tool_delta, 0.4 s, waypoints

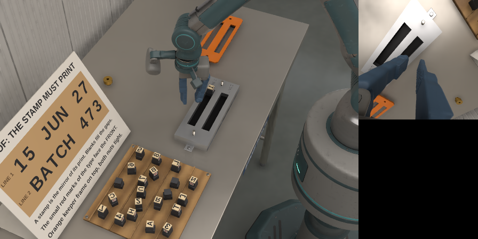R 24 1044 990, 0 100 2, -100 0 -5, 24. Base. Camera 1129, 0 76 66, 100 0 0

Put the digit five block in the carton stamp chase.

R590574498499501419500 B500500500
